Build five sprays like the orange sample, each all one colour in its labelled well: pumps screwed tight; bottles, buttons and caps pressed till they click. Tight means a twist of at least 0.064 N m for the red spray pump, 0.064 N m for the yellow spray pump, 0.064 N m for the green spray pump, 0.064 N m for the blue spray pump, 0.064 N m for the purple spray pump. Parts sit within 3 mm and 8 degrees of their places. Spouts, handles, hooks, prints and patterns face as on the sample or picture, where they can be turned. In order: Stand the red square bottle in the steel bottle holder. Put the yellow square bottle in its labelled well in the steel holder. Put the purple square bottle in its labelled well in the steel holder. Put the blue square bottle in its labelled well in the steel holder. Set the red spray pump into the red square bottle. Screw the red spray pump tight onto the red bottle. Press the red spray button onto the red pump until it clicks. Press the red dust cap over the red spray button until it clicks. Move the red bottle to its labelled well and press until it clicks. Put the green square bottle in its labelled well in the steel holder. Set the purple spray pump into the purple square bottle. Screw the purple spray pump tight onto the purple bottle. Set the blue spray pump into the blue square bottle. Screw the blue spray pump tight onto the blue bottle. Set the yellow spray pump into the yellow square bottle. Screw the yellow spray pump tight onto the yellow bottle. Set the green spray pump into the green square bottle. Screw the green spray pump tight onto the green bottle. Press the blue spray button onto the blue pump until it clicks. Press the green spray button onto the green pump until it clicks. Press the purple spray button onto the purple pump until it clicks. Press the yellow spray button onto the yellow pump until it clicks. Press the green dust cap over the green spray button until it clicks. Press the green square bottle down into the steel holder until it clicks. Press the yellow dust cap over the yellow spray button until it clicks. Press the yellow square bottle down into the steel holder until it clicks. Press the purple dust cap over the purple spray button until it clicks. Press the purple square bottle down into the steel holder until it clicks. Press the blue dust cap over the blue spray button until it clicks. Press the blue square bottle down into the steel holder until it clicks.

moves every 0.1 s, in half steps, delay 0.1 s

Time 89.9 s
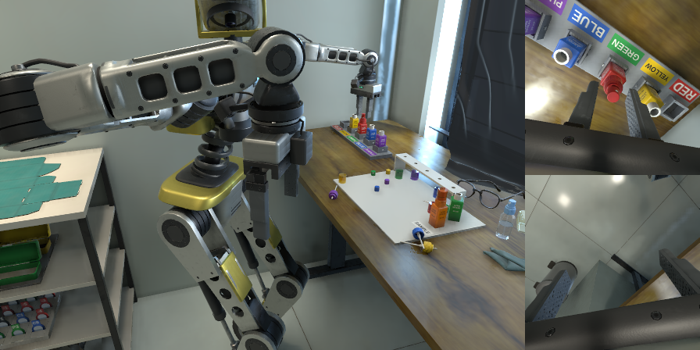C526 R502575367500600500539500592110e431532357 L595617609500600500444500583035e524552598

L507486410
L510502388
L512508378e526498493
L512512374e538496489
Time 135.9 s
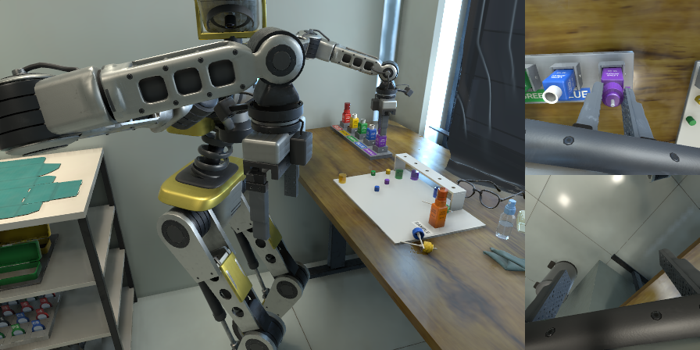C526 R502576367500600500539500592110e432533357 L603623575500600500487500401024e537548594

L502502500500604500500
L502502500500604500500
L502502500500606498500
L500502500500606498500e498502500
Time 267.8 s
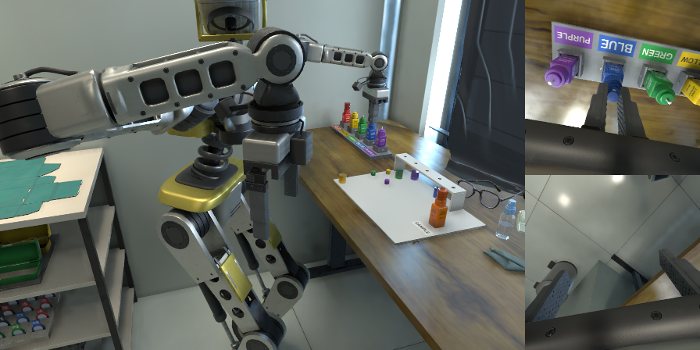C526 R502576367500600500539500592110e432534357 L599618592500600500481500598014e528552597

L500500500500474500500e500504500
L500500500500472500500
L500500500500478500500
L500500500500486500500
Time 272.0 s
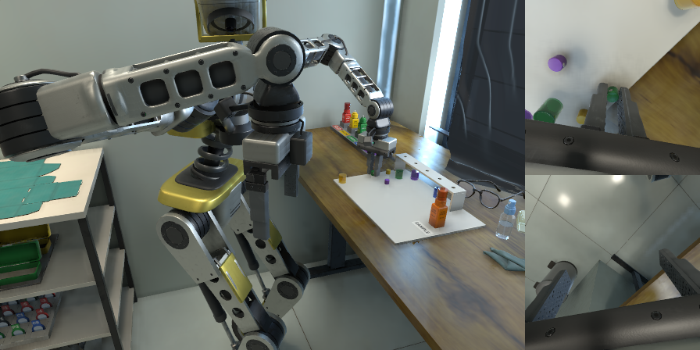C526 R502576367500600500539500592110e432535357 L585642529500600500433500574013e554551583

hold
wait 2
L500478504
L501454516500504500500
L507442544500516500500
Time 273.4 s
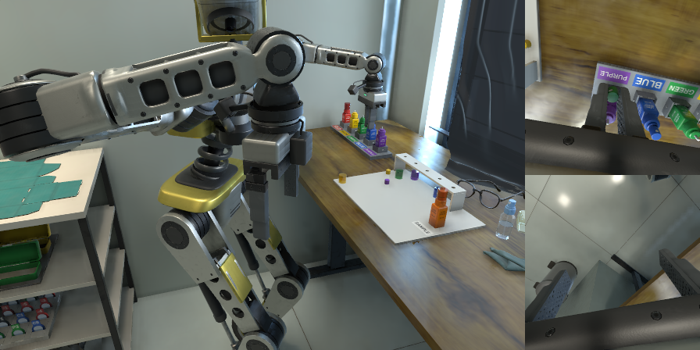C526 R502576367500600500539500592110e432535357 L590615573500600499482501598013e524552598

L516480625502548500500
L514490617502546500500
L513498604502540500500
L511502582502530498500
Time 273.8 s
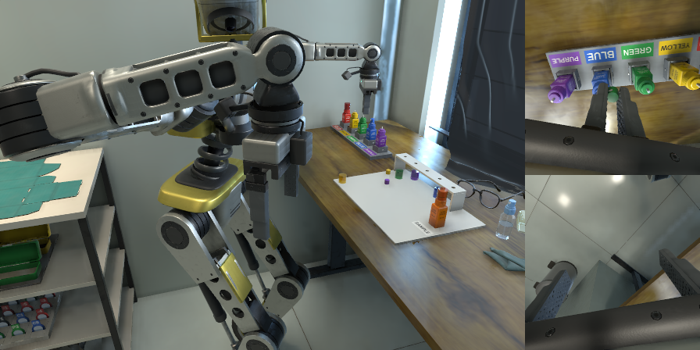C526 R502576367500600500539500592110e432535357 L593611599499600499515501599013e521553599

L510504558502522498500
L507504530
L504502508502504500500
hold
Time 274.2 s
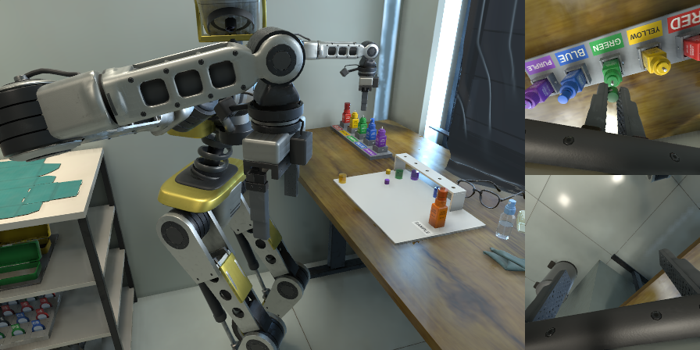C526 R502576367500600500539500592110e432535357 L595612610500600500528500596013e524552598

hold
L500516500500502500500
L502532500500504500500
L502532498500504500500
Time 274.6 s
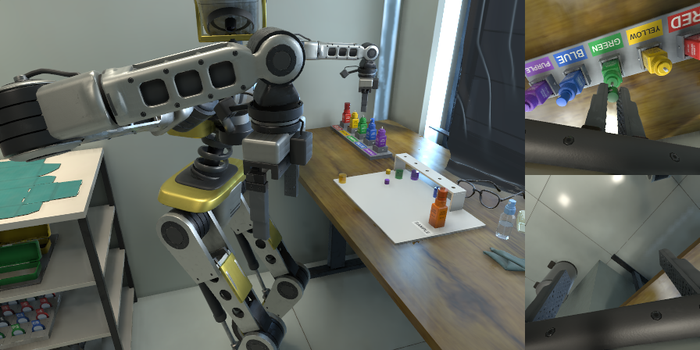C526 R502576367500600500539500592110e432535357 L595614610500600500529500596013e524552598

L500522498
L498518502
L496522504
L498526506
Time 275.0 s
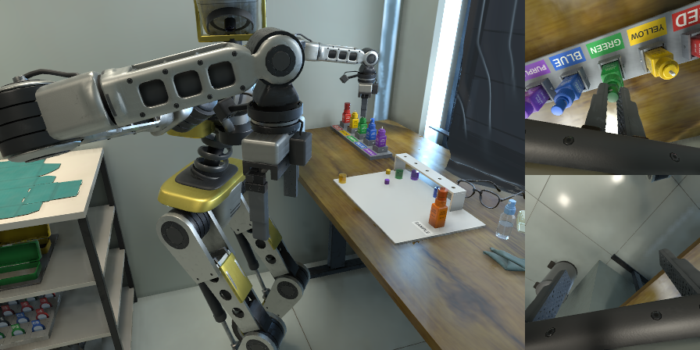C526 R502576367500600500539500592110e432535357 L595618610500600500531500595013e525552598

L496530508
L496526506
hold
hold
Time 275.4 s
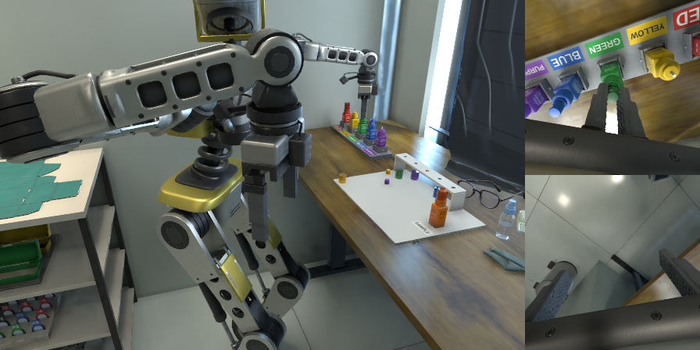C526 R502576366500600500539500592110e432535357 L595619610501600500531500595013e525552598

L496514502
L498504500e496508500
L500502500
L500500500500500500514
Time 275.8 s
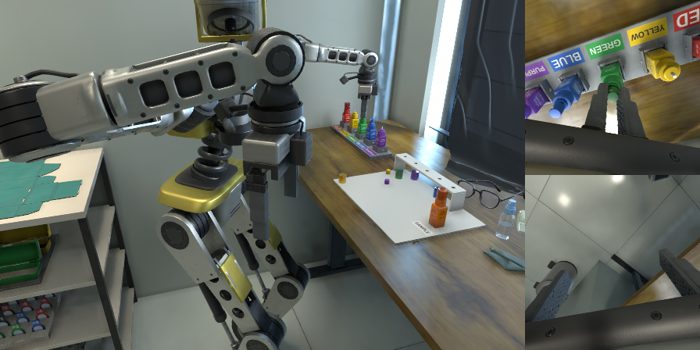C526 R502576367500600500539500592110e432535357 L595619610500600500531500595013e525553598

hold
hold
L500500500
L500496500500500500503
L500474496
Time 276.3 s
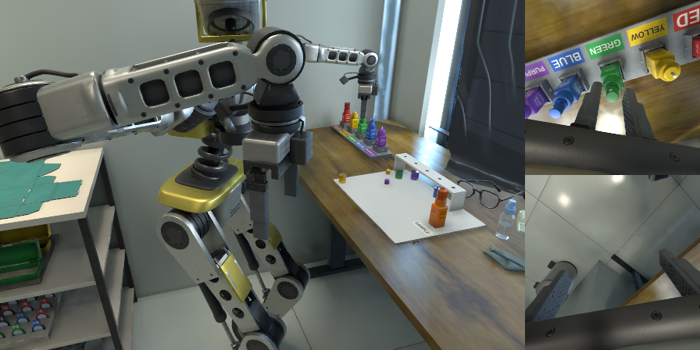C526 R502575367500600500539500592110e432535357 L595619610500600500531500595027e524553598

L500452488
L500452452
L497468414
L495496390
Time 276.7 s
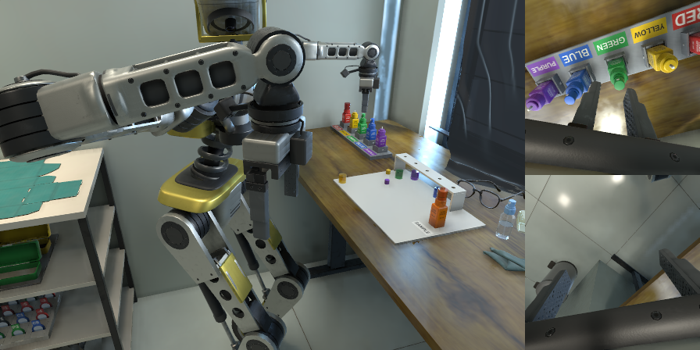C526 R502575367500600500539500592110e432535357 L595611605500600500531500595030e523553598

L496520378
L496534376e518500495
L494538376e532500491
L496538376
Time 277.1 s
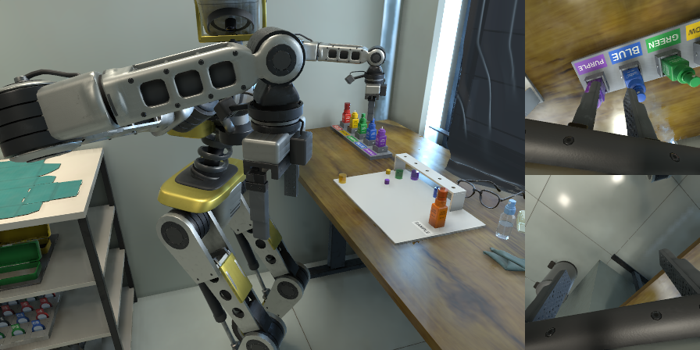C526 R502576367500600500539500592110e432535357 L594613580500600501531499595030e524552598

L494538378
L494534378
L496530376
L496528374
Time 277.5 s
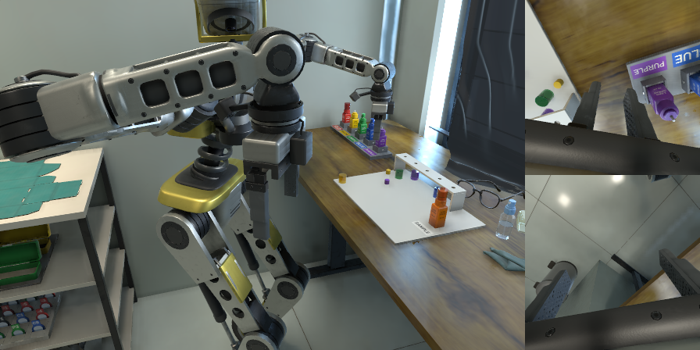C526 R502575367500600500539500592110e432535357 L593621553500600501531499595030e536550594

L494524376e586490447
L496518386e580490443
L497514400e568492440
L496510422e552494448
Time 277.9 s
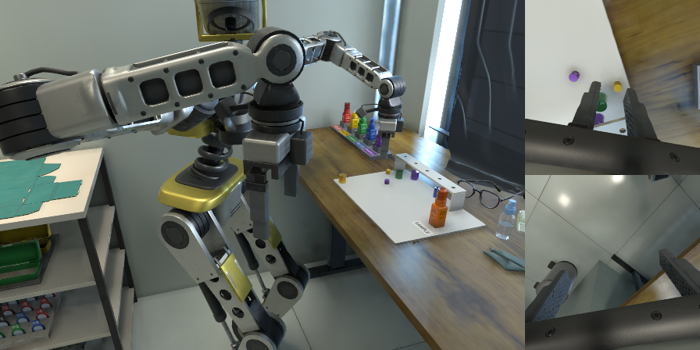C526 R502576367500600500539500592110e432534357 L592626526500600501531499595030e554548583

L498506444
L499502470
hold
hold
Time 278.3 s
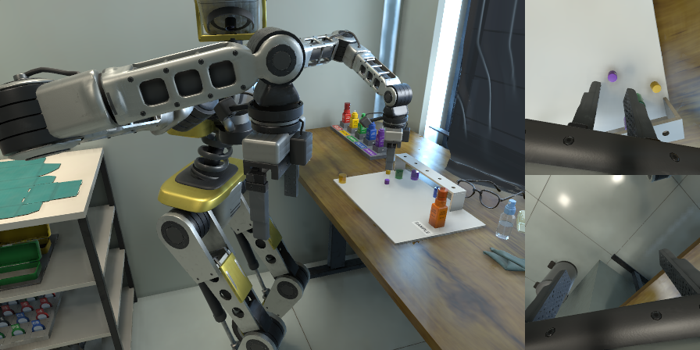C526 R502576367500600500539500592110e432534357 L592628513500600500531500595030e563547574

hold
hold
L500520502
L500540502
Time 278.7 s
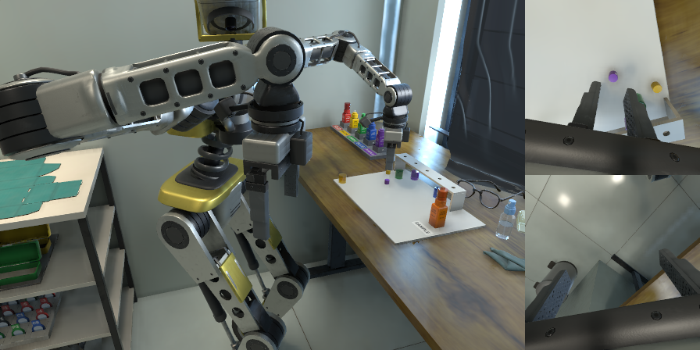C526 R502576367500600500539500592110e432534357 L592628513500600500531500595030e563547574

L500550502
L502548500
L500544500
L500538500
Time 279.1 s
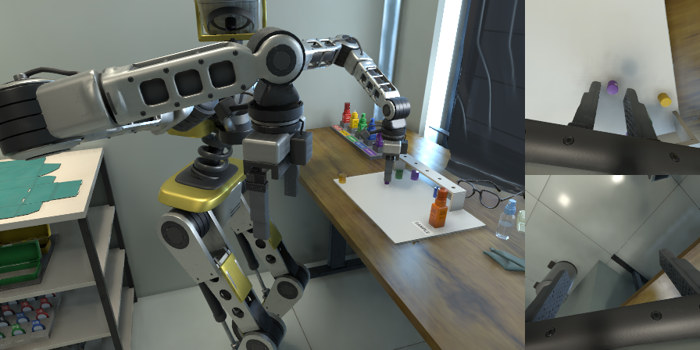C526 R502576367500600500539500592110e432534357 L592639514500600500531500595030e564550572

L500522500
L500508500
L500504500
L500504500500500500470
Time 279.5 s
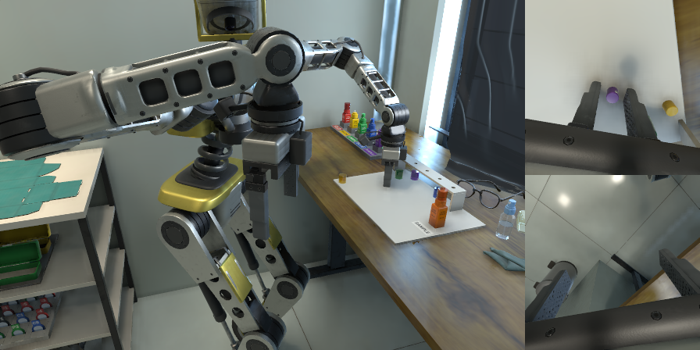C526 R502576367500600500539500592110e432534357 L592642514500600500531500595030e565552571

hold
hold
hold
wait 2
L500482504500498500500
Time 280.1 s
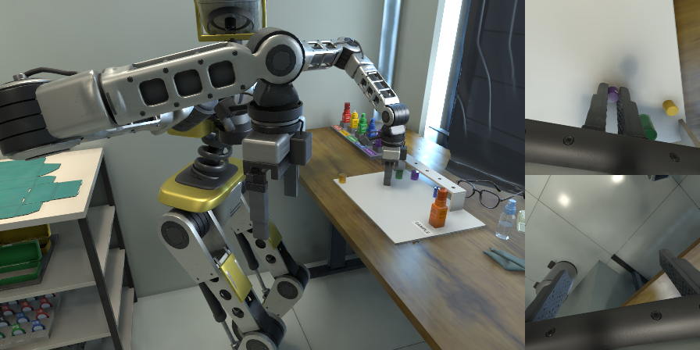C526 R502576367500600500539500592110e432534357 L592642514500600500531500595013e565552571

L502460510500494500500
L507446536500484500500
L512444566500472502500
L519448593500462500500
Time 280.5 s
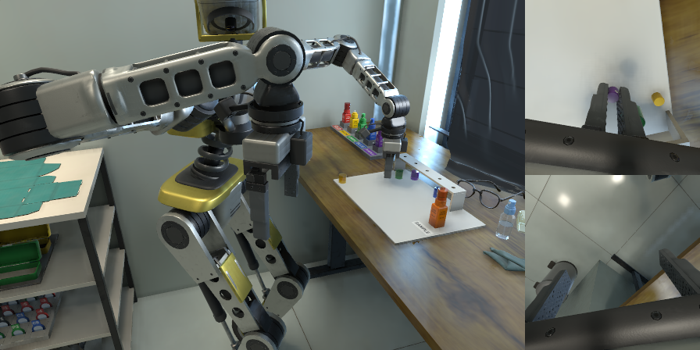C526 R502576367500600500539500592110e432534357 L592635517500600500525500597013e562550575

L523454607500456500500
L522458613500452500500
L522458615502452500500
L522460615502452502500
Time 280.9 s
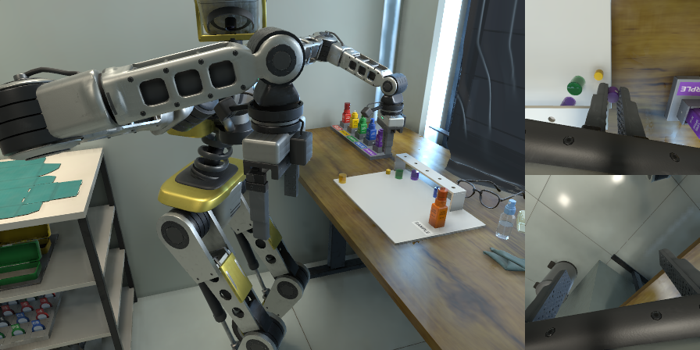C526 R502576367500600500539500592110e432534357 L597625539500600499493501600013e547549588

L522460613502454500500
L521464603502456500500
L517468591500462500500
L514476570500470500500e484506505
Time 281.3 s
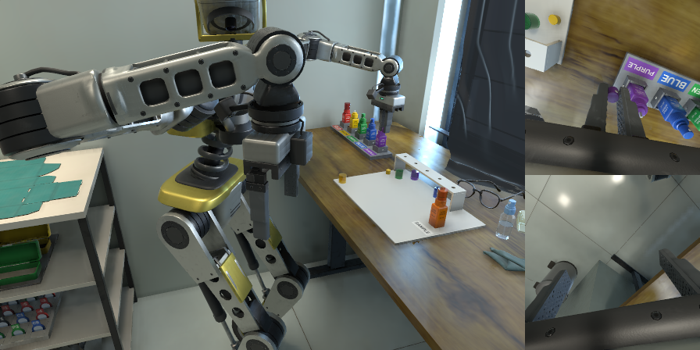C526 R502576367500600500539500592110e432534357 L601616564500600500459500591013e537549594

L510484550502480500500e492506502
L507492524502490500500e498504500
L502498508
hold
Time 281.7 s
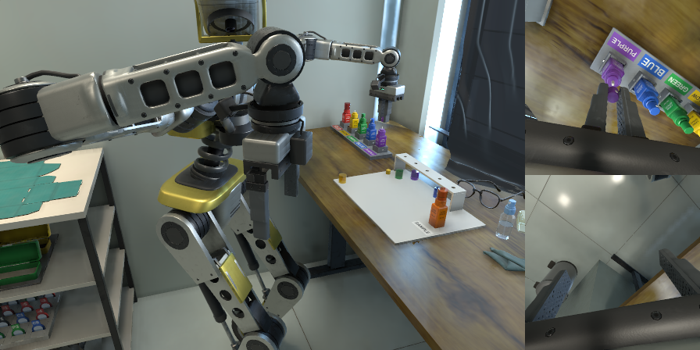C526 R502575367500600500539500592110e432535357 L603612575500600500445500583013e535550595

hold
hold
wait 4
Re496482504 L500516500500496500500e502486498
L500530498500494500500
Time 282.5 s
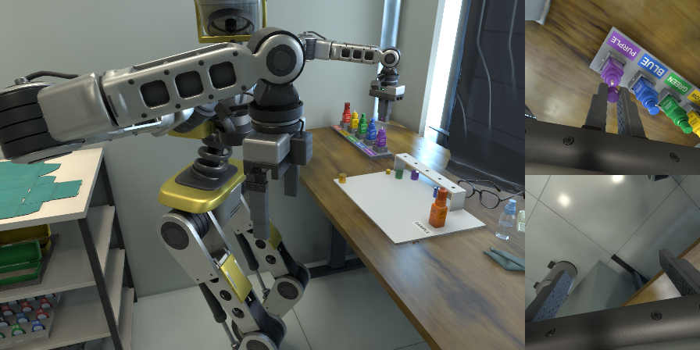C526 R502576367500600500539500592110e432536357 L604612575500600500445500583013e534550595

L500532498
L500524500
L500518502
L498524504
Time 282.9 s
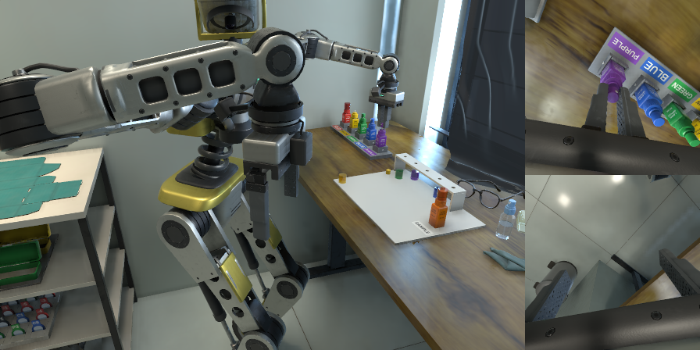C526 R502576367500600500539500592110e432533357 L604618575500600500443500582013e536548594

L496528506
L496530506
L494530506
hold
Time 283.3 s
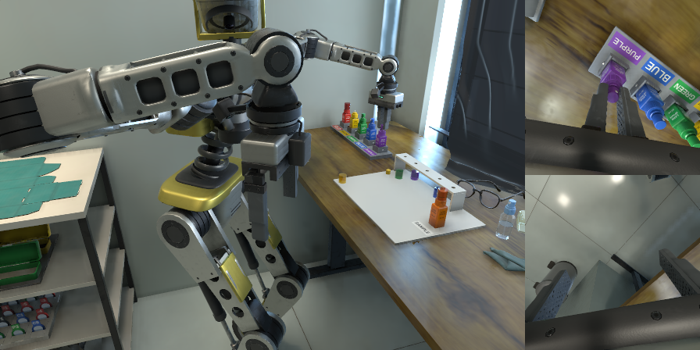C526 R502576366500600500539500592110e432533357 L604619575501600500443501582013e536548594

hold
L496516502
L498506500
L500504500500500502500
L500504500500500500514
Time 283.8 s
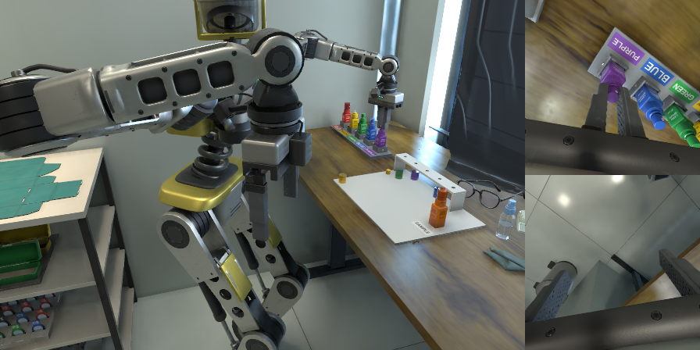C526 R502576367500600500539500592110e432533357 L604619575500600500443500582013e536548594

hold
hold
hold
L500496500500500500503
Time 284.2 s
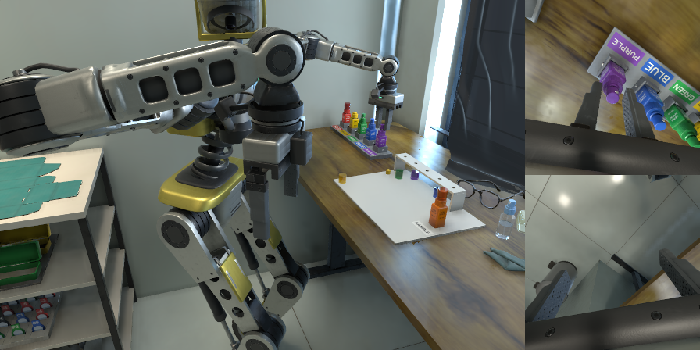C526 R502575367500600500539500592110e432533357 L604619575500600500443500582027e536548594

L500476498
L498456492500504500500
L493456466500524500500
L490472436500546500500
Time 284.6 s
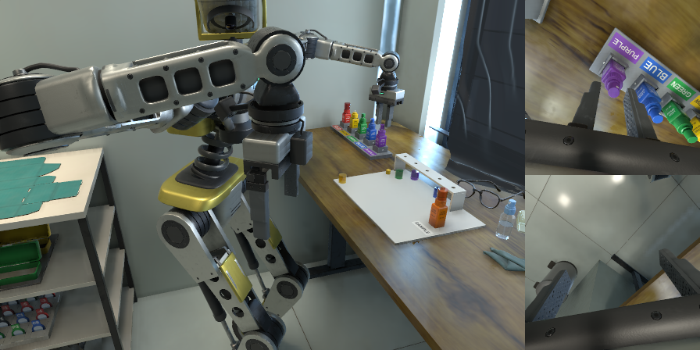C526 R502575367500600500539500592110e432533357 L603614574500600500444500583030e535548594

L487504412500560500500
L485534401500568502500
L483552399500570502500
L485554401500568500500
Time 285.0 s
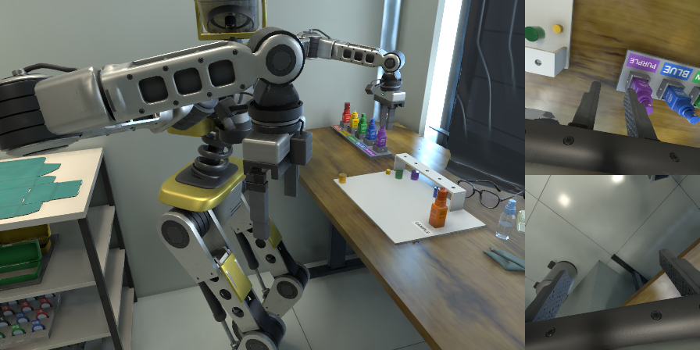C526 R502576367500600500539500592110e432533357 L601614557500600500482500598030e539548593

Re502500500 L485550409500562500500e549498470
L486544422498554500500e547498467
L492532440498542500500e537500473
L491524458500530500500
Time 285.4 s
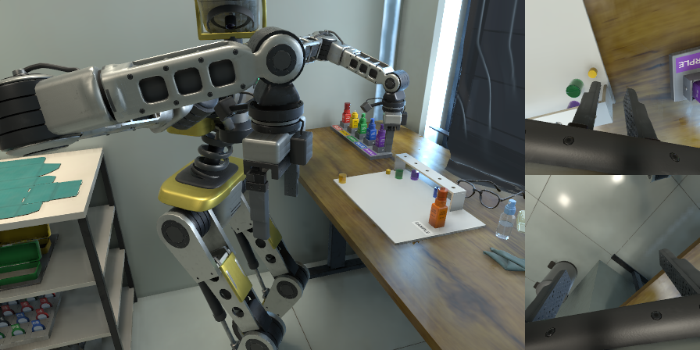C526 R502576367500600500539500592110e432533357 L598625537500600500529500596030e550548586

L497512478
L500504494498504500500
L500500500
hold
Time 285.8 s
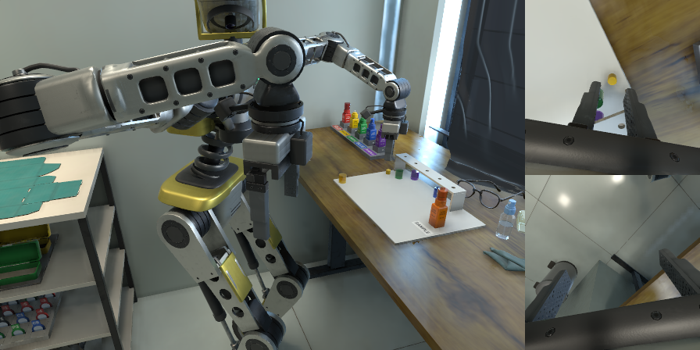C526 R502576367500600500539500592110e432533357 L597628531500600500542500591030e553549583

L500496500500502500491
L502484500500516500500
L502472500500532500500
L502474500502552500500
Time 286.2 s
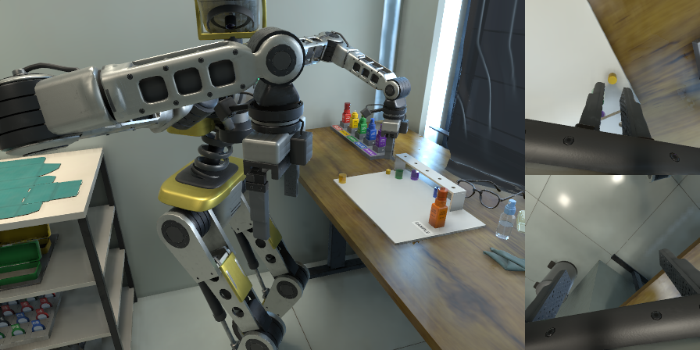C526 R502576367500600500539500592110e432533357 L597627531500600500547500588021e553548584

L502482500500570500500
L502488500500580500500
L502492502500584500500
L502496502500584500500
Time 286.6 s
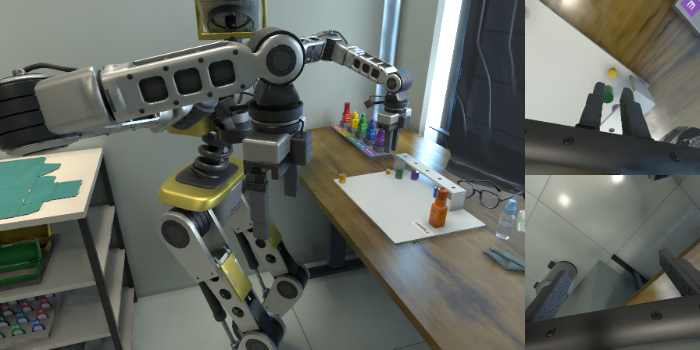C526 R502576367500600500539500592110e432533357 L597622531500600500583500556021e552548584

L502496502500584500500
L502498502500586500500e504494500
L504502500500584500500
L504508500500578500500
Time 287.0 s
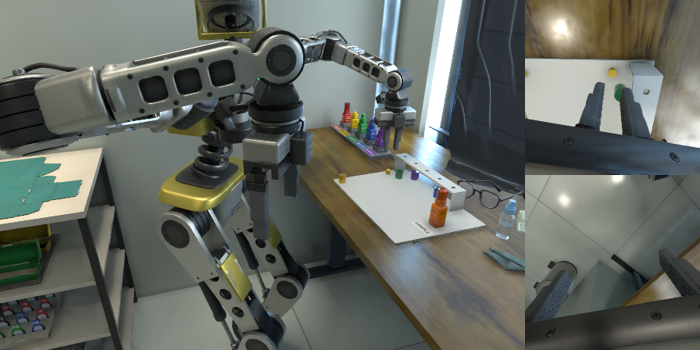C526 R502576367500600500539500592110e432533357 L598621532500600500600500496021e552548584

L502518502500568500500
L502528500500550500500
L500534500500532500500
L500524500500516500500
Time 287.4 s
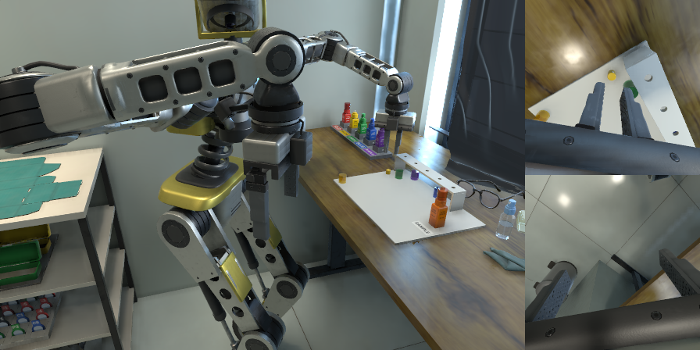C526 R502576367500600500539500592110e432533357 L599625532500600500586500449021e553548583

hold
hold
hold
L498508500500512500500
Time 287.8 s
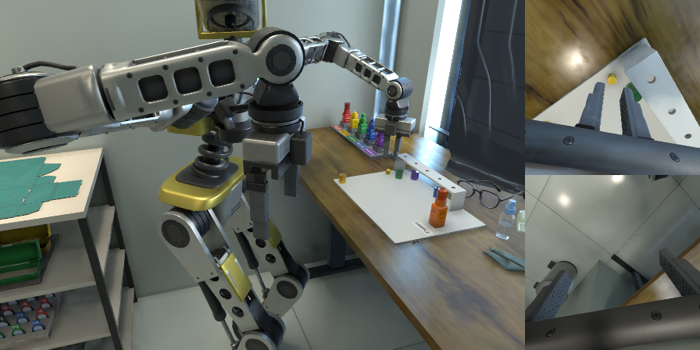C526 R502576367500600500539500592110e432533357 L598628532500600500582500443021e554549583

L498516498500528500500
L498520498500536500500
L498522496500536498500
L498532498500530500500e510500492
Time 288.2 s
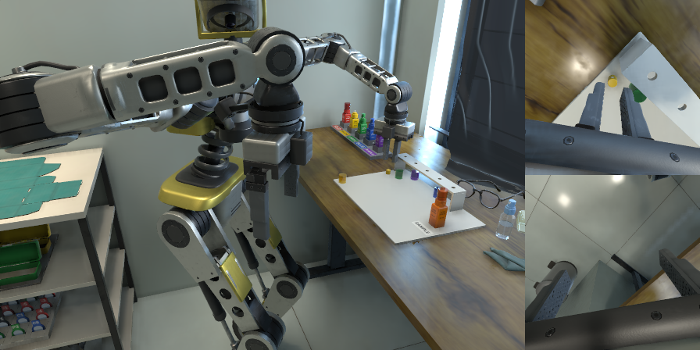C526 R502576367500600500539500592110e432533357 L598631531500600500568500427021e554550582

L498540498500522500500
L500542498500512500500
L498538500
L500522500
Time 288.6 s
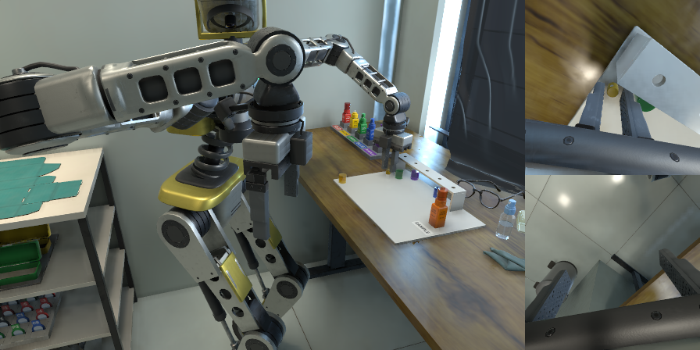C526 R502575367500600500539500592110e432533357 L598640531500600500557500418021e557551580

hold
hold
L500500500500500500479
hold
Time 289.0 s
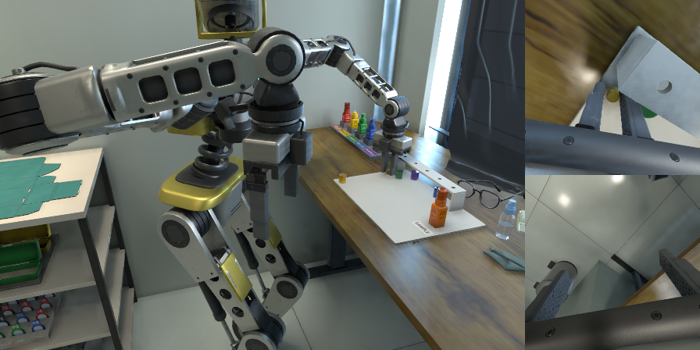C526 R502576367500600500539500592110e432533357 L598642531500600500558500418020e558552579

L500500500
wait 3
L500476500
L500452502500498500500
L499428516500488500500
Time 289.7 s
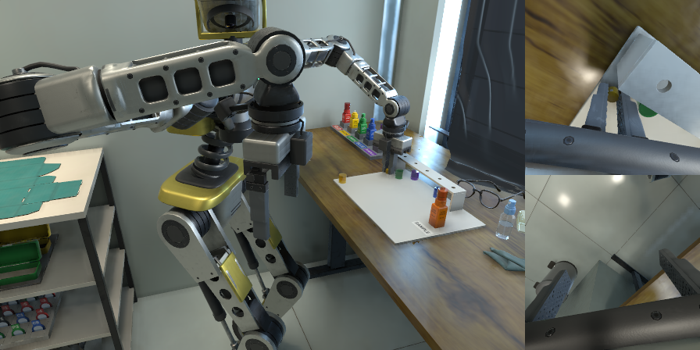C526 R502576367500600500539500592110e432533357 L598640531500600500558500418013e557551580

L497416534500476500500
L496420564500456500500
L493432592500436500500
L492452612500424500500
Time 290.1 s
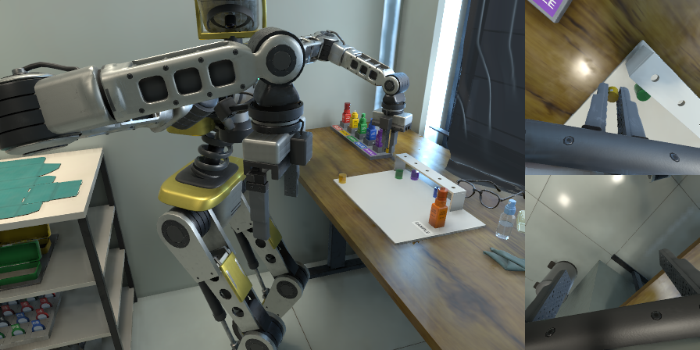C526 R502576367500600500539500592110e432533357 L597623539501600500572500431013e548548587

L492470618500418500500
L492478620500416502500e433510526
L492478618500418502500e437512522
L492480618502418500500e447512516
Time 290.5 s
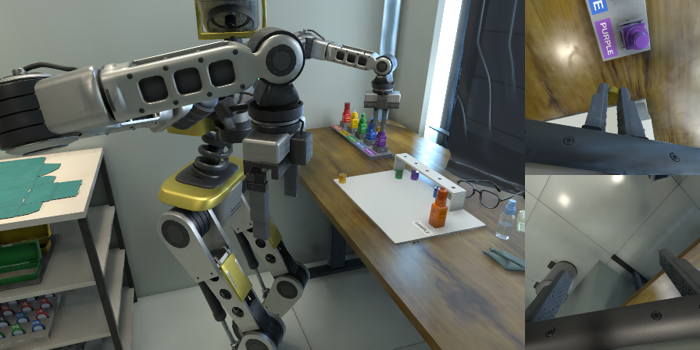C526 R502576367500600500539500592110e432533357 L595615564500600499599500484013e532549596

L492480620502418500500e460510511
L492484620500418500500
L492488620500416500500
L490494620502416500500
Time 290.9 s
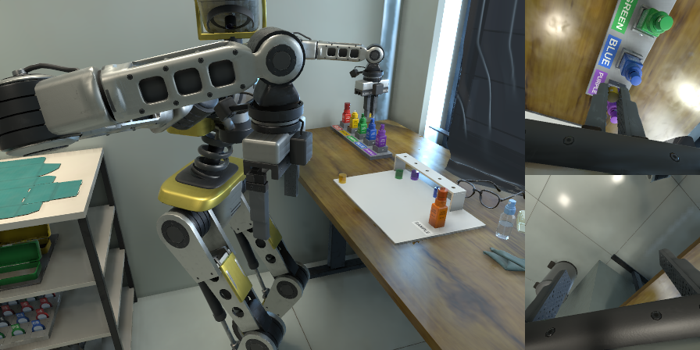C526 R502576367500600500539500592110e432533357 L594611590500600499589500545013e522551598

L492500618502418500500
L493506610502424500500
L495508596502434500500
L496506576502448500500
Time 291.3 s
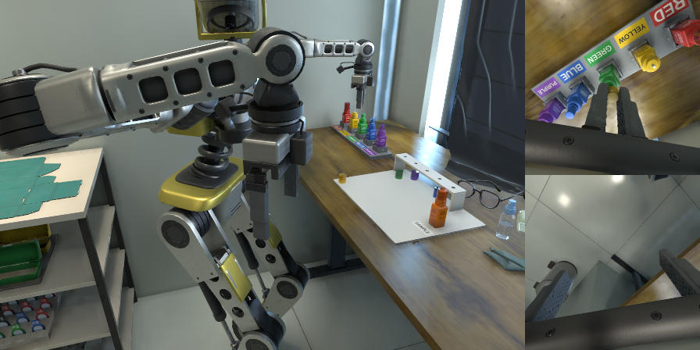C526 R502576367500600500539500592110e432533357 L591610615500600499546501589013e521550599

L498504554502462500500
L499504528500480500500
hold
hold
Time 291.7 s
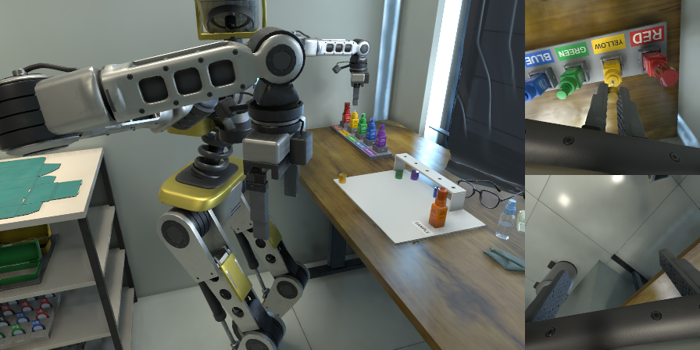C526 R502576367500600500539500592110e432533357 L590611627500600500518500598013e525550598

hold
L500510498502502500500
L500522498
L500524500500502500500
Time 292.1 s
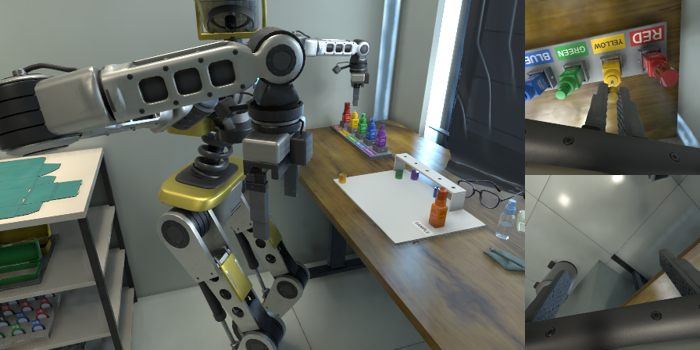C526 R502576367500600500539500592110e432533357 L590612627500600500519500598013e525550598

L502518500
L500514500
L500514500
L500516500
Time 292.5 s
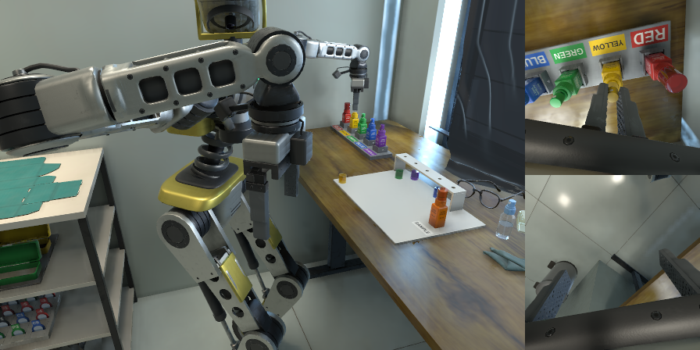C526 R502576367500600500539500592110e432533357 L591617627500600500519500598013e526550598

L498520504
L498524506
L496528506
L498524506
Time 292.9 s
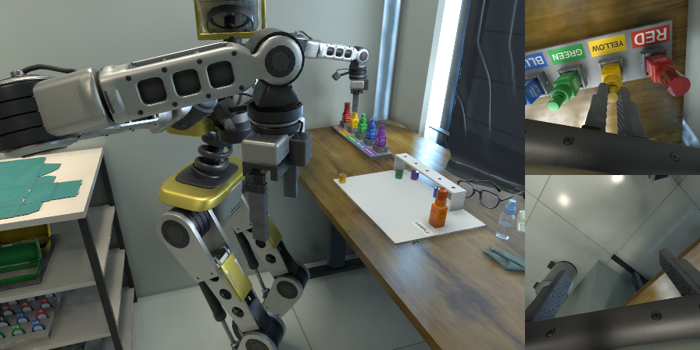C526 R502576366500600500539500592110e432533357 L590618627501600500519500598013e526550597

hold
hold
L500512502e500506500
L500504500e498506502
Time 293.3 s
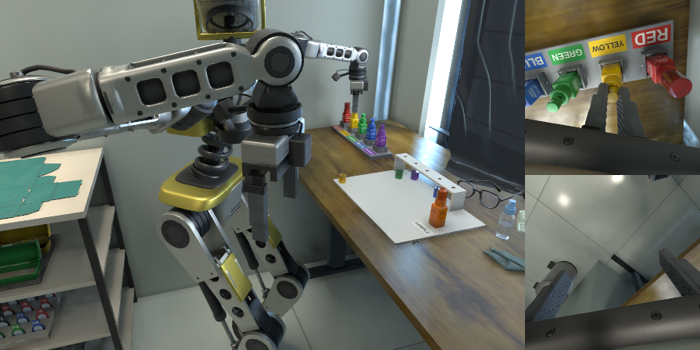C526 R502576366500600500539500592110e432533357 L590619627501600500520500598013e527550597

L500502498e498504502
L500502498500500500514
hold
hold
